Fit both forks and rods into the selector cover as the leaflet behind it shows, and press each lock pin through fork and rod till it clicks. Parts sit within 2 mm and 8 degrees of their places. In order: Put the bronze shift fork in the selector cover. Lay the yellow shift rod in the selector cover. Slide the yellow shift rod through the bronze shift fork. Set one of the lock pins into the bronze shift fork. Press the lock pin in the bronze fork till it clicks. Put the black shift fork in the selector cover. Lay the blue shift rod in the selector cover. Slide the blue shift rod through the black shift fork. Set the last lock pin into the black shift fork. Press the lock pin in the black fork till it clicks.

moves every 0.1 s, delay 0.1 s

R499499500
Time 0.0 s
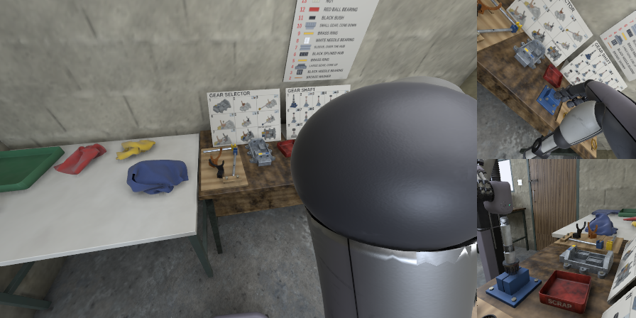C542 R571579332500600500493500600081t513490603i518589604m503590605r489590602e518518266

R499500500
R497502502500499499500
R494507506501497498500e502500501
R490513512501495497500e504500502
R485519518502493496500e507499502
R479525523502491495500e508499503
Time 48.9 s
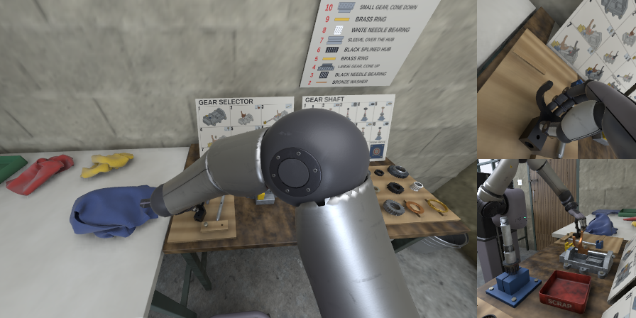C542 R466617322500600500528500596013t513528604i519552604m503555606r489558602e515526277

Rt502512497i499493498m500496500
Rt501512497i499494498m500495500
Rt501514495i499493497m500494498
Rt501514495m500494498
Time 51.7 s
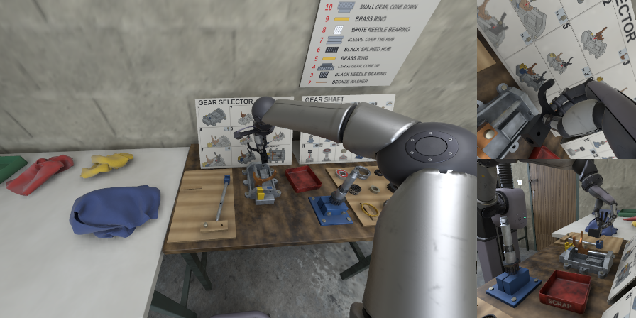C542 R521597366520597488490514599002t514535603i518550603m503550606r489558602e558537288

R503545501e502515511
R500529499
R499515498
hold
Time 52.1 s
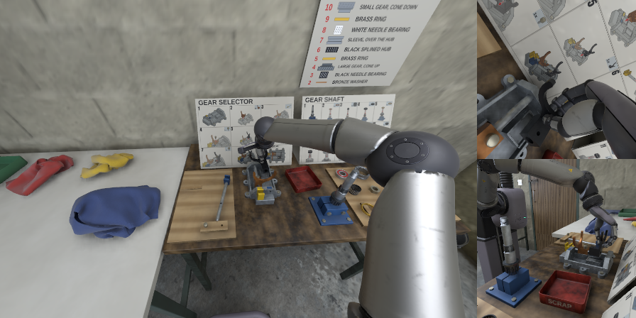C542 R522609367521597488490514598002t514535603i518550603m503550606r489558602e559541291

hold
hold
R499499499
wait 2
R498498499
hold
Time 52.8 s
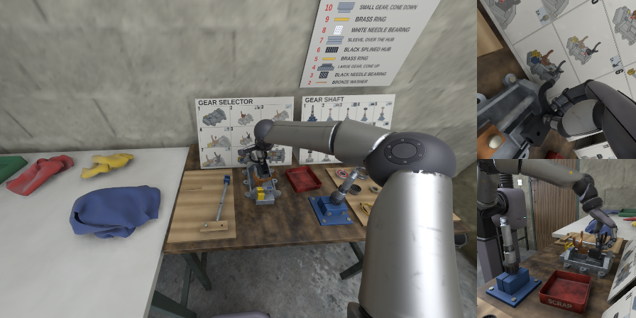C542 R522610367521597488490514599002t514535603i518550603m503550606r489558602e559541291

hold
hold
hold
R499500498502500500500
R499502497504499501500
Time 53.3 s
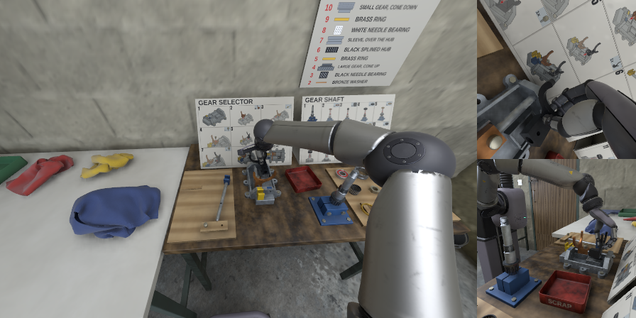C542 R522610367520597489490514599002t514535603i518550603m503550606r489558602e559541291

R499505497
R499505497503500501500
R498504498501502500500
R497502499501504501500
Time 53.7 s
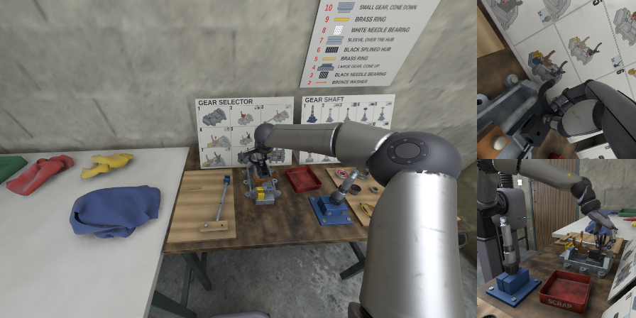C542 R522612366520598492490510599002t514535603i518550603m503550606r489558602e560541290

R499500498502503506500
R503500498503502512500
R506500499503500515500
R508500500503498514500
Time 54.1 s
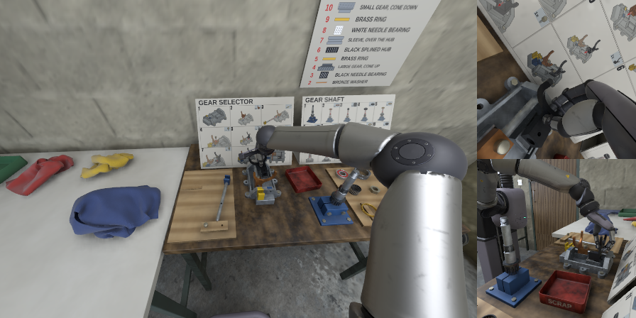C542 R522613366510599494491507599002t514535603i518550603m503550606r489558602e563541289

R505501501502497510500
R503501501
hold
hold
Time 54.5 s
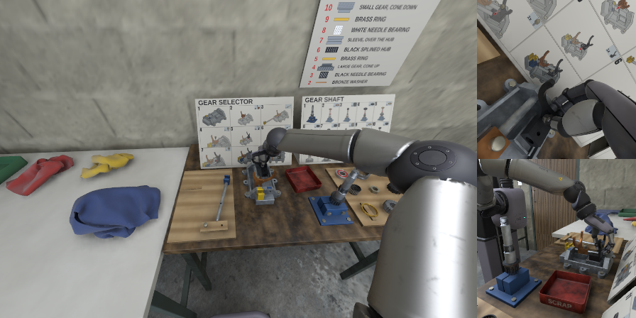C542 R523613367502600495488505599002t514535603i518550603m503549606r489558602e568543288

hold
R499499499t500510496i500494498m500496498
Rt500503499i500498500m500499500
Rt500499500i500501500m500501500r500501500
R499496499t500498500i500502500m500502500r500503500
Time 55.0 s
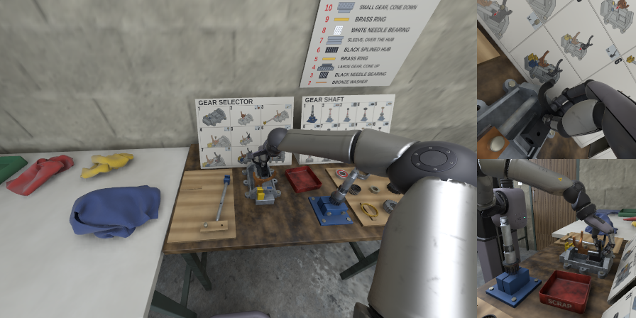C542 R523613367502600496488505599004t514534604i518550603m503550606r489558602e568543288

R499484499t500497500i500504500m500504500r500504500
R498469498500498500500t500496500i500504500m500505500r500505500e504495494
R490455493500491500500t499490500i500509501m500508499r500506500e508493490
R480450486501481500500t499490501i500507502r500502500
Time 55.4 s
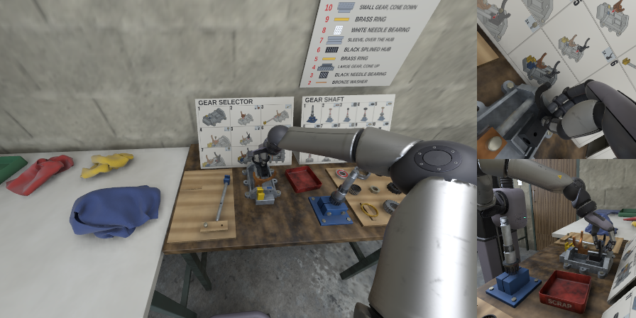C542 R523608367502600496487505599012t514530604i518554603m503554606r489563602e569542287

R466459478501468500500i500504501m501504499r500499500
R455473471502457500500i500499501m501501500r500495500
R449487467502450500500t500498500r500494500
R446495465502446501500e506521510
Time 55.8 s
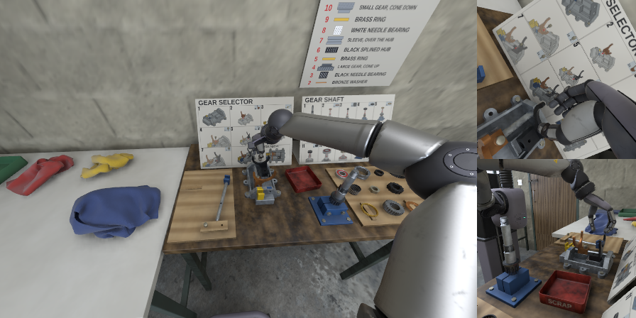C542 R513597361503600497456504590025t513521605i518559605m503559605r489562602e572542285

R445501465502445501500t500499500e500526516
R445508465502445502500e494529521
R447522466502448502500e489532524
R452536469501453502500
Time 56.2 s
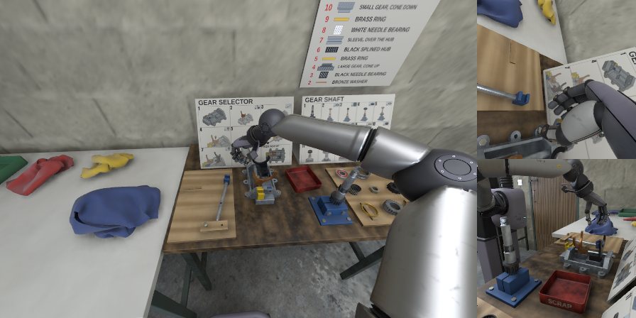C542 R497597350503600501414502552026t513521605i518558605m504559606r489559602e571549290

R464547477501465502500i500501500
R477550485500477501500
R487538491500488501500
R494522495
